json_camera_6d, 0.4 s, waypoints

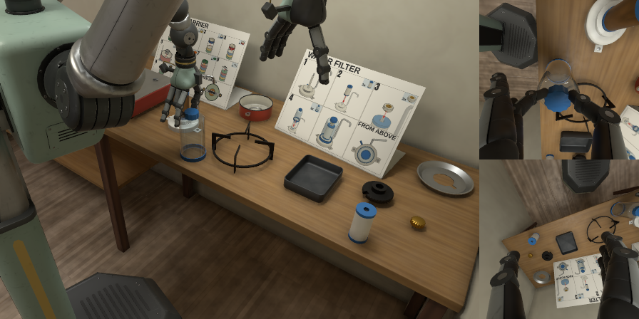R 116 -198 801, -4 80 60, -64 -48 60, 126, tips 0 -75 145, 23 74 147, 0 74 147, -23 74 147. L -156 -153 1199, -3 80 60, 58 -48 66, 29, tips 0 23 143, 23 -87 141, 0 -24 145, -23 -77 145. Base. Camera 1550, 4 -80 -60
{"right": {"position": [0.116, -0.198, 0.801], "rotation": [-0.771, 0.358, -0.526, -0.635, -0.485, 0.601], "gripper": 0.126, "thumb": [0.000, -0.075, 0.145], "index": [0.023, 0.074, 0.147], "middle": [0.000, 0.074, 0.147], "ring": [-0.023, 0.074, 0.147]}, "left": {"position": [-0.156, -0.153, 1.199], "rotation": [-0.816, -0.365, 0.447, 0.577, -0.480, 0.661], "gripper": 0.029, "thumb": [0.000, 0.023, 0.143], "index": [0.023, -0.087, 0.141], "middle": [0.000, -0.024, 0.145], "ring": [-0.023, -0.077, 0.145]}, "base": [0.000, 0.000, 0.000]}

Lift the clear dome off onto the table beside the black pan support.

{"right": {"position": [0.116, -0.198, 0.802], "rotation": [-0.771, 0.358, -0.526, -0.635, -0.484, 0.602], "gripper": 0.126, "thumb": [0.000, -0.075, 0.145], "index": [0.023, 0.074, 0.147], "middle": [0.000, 0.074, 0.147], "ring": [-0.023, 0.074, 0.147]}, "left": {"position": [-0.157, -0.152, 1.199], "rotation": [-0.818, -0.364, 0.445, 0.574, -0.482, 0.662], "gripper": 0.018, "thumb": [0.000, 0.024, 0.143], "index": [0.023, -0.089, 0.141], "middle": [0.000, -0.024, 0.146], "ring": [-0.023, -0.077, 0.145]}, "base": [0.000, 0.000, 0.000]}
